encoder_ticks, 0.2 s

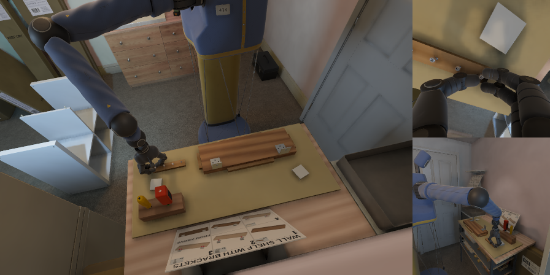R joints 97 69 -125 105 -62 -5 -162, 627 -555 31, 1 0 -100, 28 -96 0, 1, tips 0 -14 158, 15 11 160, -15 9 159. Torso joints 830. Camera 1126 -333 914, -57 7 -82, 23 97 -7
3154,2835,631,3242,1344,1990,200,1,0,-14,158,15,11,160,-15,9,159,830

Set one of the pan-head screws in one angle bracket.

3153,2834,630,3242,1346,1990,199,1,0,-14,158,15,9,160,-15,11,160,830
